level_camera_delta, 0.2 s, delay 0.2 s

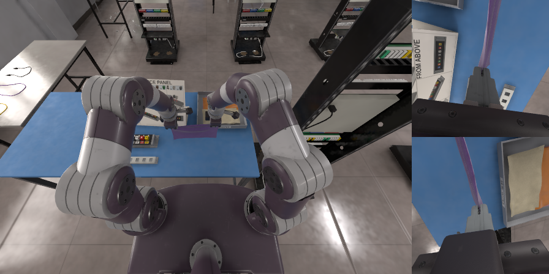R 43 635 461, 0 98 20, -1 -20 98, 2. L -158 635 452, -1 97 23, 0 23 -97, 2. Base. Camera 848, 0 85 52, 100 0 0

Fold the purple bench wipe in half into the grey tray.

R559502528513500500498 L560501530512501499499
